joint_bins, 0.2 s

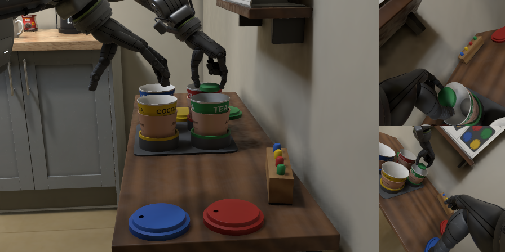R joints 129 88 -117 131 -100 65 -148, 429 -300 202, 0 0 -100, 97 26 0, 81, tips 13 -21 98, 18 99 98, 3 99 100, -10 99 97, -24 97 79. L joints 101 12 -105 81 71 -55 57, 598 -61 148, 1 0 -100, -92 39 -1, 28, tips 13 -10 105, 13 -66 106, 5 -37 60, -8 -34 53, -18 -33 49. Torso joints 661. Base. Camera 472 -1075 370, 7 95 -30, 100 -8 -1

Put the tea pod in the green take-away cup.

128 128 128 128 128 128 128 255 128 128 128 128 128 128 128 128 128 128 128 128 128 128 128 126 128 127 129 126 129 130 79 128 128 128 128 128 128 128 128 128 128 128 128 128 128 128 128 128 128 128
